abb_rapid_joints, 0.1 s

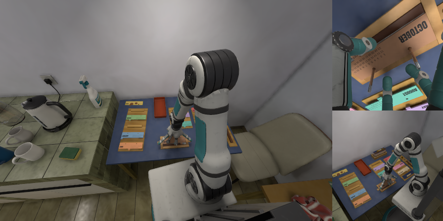R joints -2 23 141 2 17 8, 385 13 52, 0 1 -100, 99 -14 0, 64, tips 0 -40 146, 113 -37 129, 23 32 146, -24 32 147, -113 -37 129. Torso joints 702. Base. Camera 17 168 844, 62 -16 -77, -24 -97 0
MoveAbsJ [-1.7,22.5,140.8,1.8,16.7,8.2], vmax, fine, tool0;
g_MoveTo 64.0;
Set_thumb [0.0,-40.4,146.1];
Set_index [112.7,-36.9,129.2];
Set_middle [23.4,31.9,146.2];
Set_ring [-23.9,32.1,146.6];
Set_little [-112.7,-36.6,129.4];
Set_torso [702.5];
Set_base [0.0,0.0,0.0];

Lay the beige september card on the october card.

MoveAbsJ [-1.4,16.3,141.5,1.4,22.4,8.4], vmax, fine, tool0;
g_MoveTo 64.1;
Set_thumb [0.0,-41.0,146.1];
Set_index [112.3,-36.7,129.3];
Set_middle [23.6,31.9,146.1];
Set_ring [-24.0,32.2,146.5];
Set_little [-112.2,-36.4,129.5];
